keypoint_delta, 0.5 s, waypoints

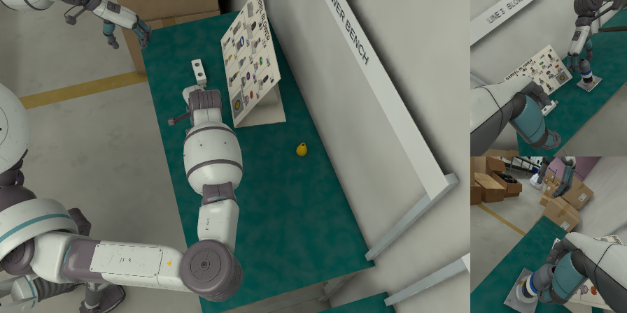R -145 1175 752, 2 100 1, -27 -1 96, 61, tips 22 17 153, 30 99 155, 6 99 154. L -365 1065 966, 0 100 0, -100 0 -4, 69, tips 22 -13 154, 30 -103 155, 6 -103 155. Base. Camera 1340, -2 89 46, 100 2 0

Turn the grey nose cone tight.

R504501497548501537440501461t500500500i500500500m500500500 L500500500495500500504500501t500500500i500500500m500500500 B500500500
